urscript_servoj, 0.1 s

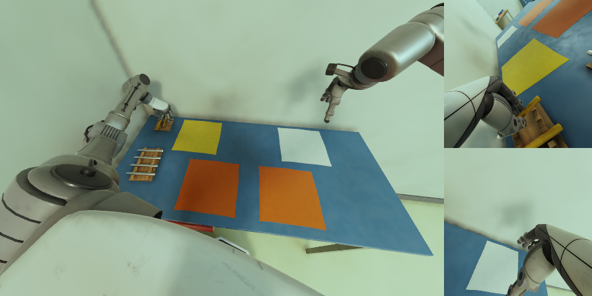R joints 78 52 -53 97 -120 86 -123, 670 -126 464, 0 0 -100, 100 0 0, 104, tips 9 -10 133, 25 112 135, 7 113 135, -11 113 131. L joints 29 52 2 59 77 -88 -85, 608 620 188, 9 12 -99, -39 92 7, 7, tips 16 -35 134, 24 -58 135, 6 -58 135, -11 -55 131. Torso joints 848. Base. Head 24 52. Camera 126 33 791, 56 25 -79, 41 -91 0
servoj([1.3569, 0.9130, -0.9309, 1.6948, -2.0864, 1.4970, -2.1427]) # right
rq_move(0) # right
set_thumb([0.009, -0.010, 0.133]) # right
set_index([0.025, 0.112, 0.135]) # right
set_middle([0.007, 0.113, 0.135]) # right
set_ring([-0.011, 0.113, 0.131]) # right
servoj([0.5055, 0.9130, 0.0344, 1.0255, 1.3524, -1.5327, -1.4842]) # left
rq_move(239) # left
set_thumb([0.016, -0.035, 0.134]) # left
set_index([0.024, -0.058, 0.135]) # left
set_middle([0.006, -0.058, 0.135]) # left
set_ring([-0.011, -0.055, 0.131]) # left
set_torso([0.848])
set_base([0.000, 0.000, 0.0000])
set_head([0.4196, 0.9083])

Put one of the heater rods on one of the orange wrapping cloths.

servoj([1.3567, 0.9141, -0.9305, 1.6971, -2.0865, 1.4976, -2.1415]) # right
servoj([0.3774, 0.9293, 0.1101, 1.2868, 1.3563, -1.5319, -1.2569]) # left
rq_move(255) # left
set_thumb([0.016, -0.051, 0.129]) # left
set_index([0.023, -0.049, 0.131]) # left
set_middle([0.006, -0.053, 0.133]) # left
set_ring([-0.011, -0.054, 0.130]) # left
set_base([0.000, 0.000, -0.0003])
